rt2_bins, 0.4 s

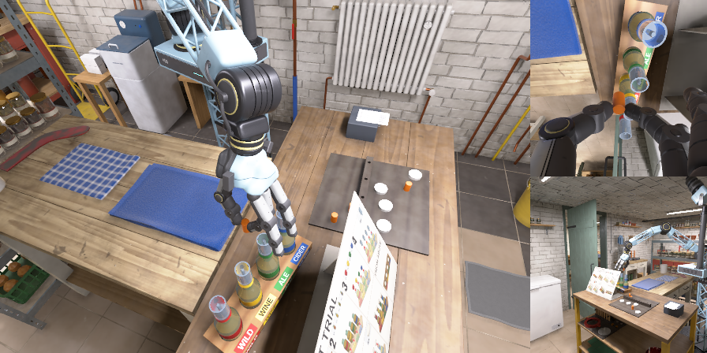R 535 719 260, 26 4 -96, -19 98 -1, 14, tips 0 -19 176, 30 98 175, 0 18 178, -30 97 176. Base. Camera 743 1009 776, -47 -48 -74, -65 76 -8

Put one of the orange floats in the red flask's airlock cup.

0 197 154 130 128 128 152 255 128 128 128 128 128 128 128 128 128 128 128 128 128 128 128
